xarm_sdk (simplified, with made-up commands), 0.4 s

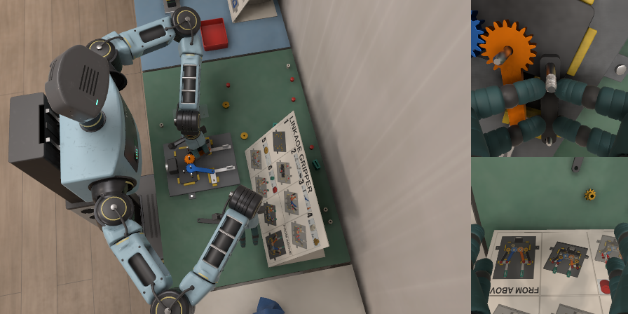R 403 -274 180, 0 0 -100, 0 100 0, 112, tips 19 -66 131, 19 66 131, -19 66 131, -19 -66 131. L 288 60 18, 1 1 -100, -35 94 0, 5, tips 19 11 108, 19 -11 108, -19 -11 108, -19 11 108. Base. Camera 346 -531 1371, 5 36 -93, 98 -18 -2
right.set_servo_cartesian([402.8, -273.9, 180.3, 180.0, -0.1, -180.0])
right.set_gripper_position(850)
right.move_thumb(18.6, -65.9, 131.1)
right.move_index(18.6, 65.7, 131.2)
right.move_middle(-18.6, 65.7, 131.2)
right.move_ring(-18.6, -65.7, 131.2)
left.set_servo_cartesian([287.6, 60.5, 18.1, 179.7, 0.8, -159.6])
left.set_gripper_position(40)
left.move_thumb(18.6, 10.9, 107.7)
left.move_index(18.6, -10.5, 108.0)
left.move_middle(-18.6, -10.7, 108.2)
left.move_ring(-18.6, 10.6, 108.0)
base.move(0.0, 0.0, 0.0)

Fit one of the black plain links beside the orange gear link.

right.set_servo_cartesian([402.6, -274.1, 180.3, 180.0, -0.1, -180.0])
left.set_servo_cartesian([287.8, 61.1, 15.9, 179.7, 0.8, -159.6])
left.set_gripper_position(0)
left.move_thumb(18.6, 9.4, 106.7)
left.move_index(18.6, -8.0, 106.4)
left.move_middle(-18.6, -8.2, 106.7)
left.move_ring(-18.6, 8.1, 106.0)
base.move(0.2, 0.2, 0.0)
